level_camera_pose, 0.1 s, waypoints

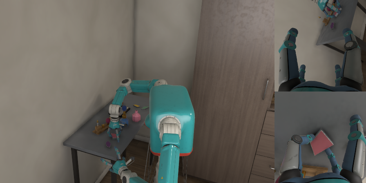R -139 1081 1601, 0 100 0, -93 0 -36, 41, tips 0 -27 123, 86 0 116, 0 27 124, -87 0 115. L -123 1025 1263, -50 7 86, 84 28 46, 126, tips 0 73 123, 73 0 123, 0 -73 123, -73 0 123. Base. Camera 1098, 1 41 91, 100 -2 0
R465770650500600500407500464041t500500500i500500500m500500500r500500500 L469756566450507586584528546126t500500500i500500500m500500500r500500500 B500500500

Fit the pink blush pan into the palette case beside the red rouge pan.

R463763653500600501407500464027t500505499i498500501m500492498r502500502
